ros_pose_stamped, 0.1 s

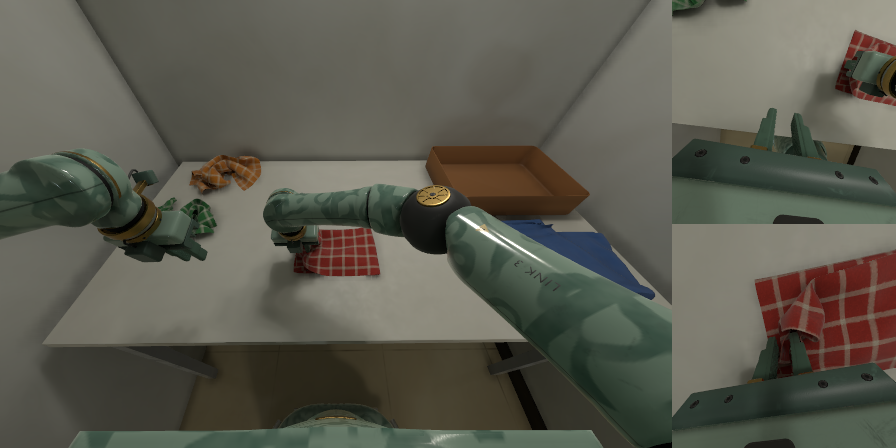R 525 95 22, 23 -5 -97, 0 -100 5, 18. L 397 281 183, 20 -9 -98, -2 -100 9, 22. Base. Head 0 49. Camera 151 0 554, 66 0 -75, 0 -100 0
right_pose: {position: {x: 0.5247, y: 0.0950, z: 0.0223}, orientation: {x: 0.993, y: 0.005, z: 0.114, w: 0.026}}
right_gripper: {position: 0.0178}
left_pose: {position: {x: 0.3973, y: 0.2813, z: 0.1830}, orientation: {x: 0.994, y: -0.003, z: 0.102, w: 0.043}}
left_gripper: {position: 0.0219}
base: {forward: 0.0000, left: 0.0000, turn_left: 0.000}
head: {pan: -0.001, tilt: 0.850}

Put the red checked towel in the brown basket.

right_pose: {position: {x: 0.5238, y: 0.1132, z: 0.0236}, orientation: {x: 0.991, y: 0.008, z: 0.132, w: -0.018}}
left_pose: {position: {x: 0.3973, y: 0.2814, z: 0.1831}, orientation: {x: 0.994, y: -0.003, z: 0.102, w: 0.043}}
base: {forward: -0.0001, left: -0.0001, turn_left: 0.000}
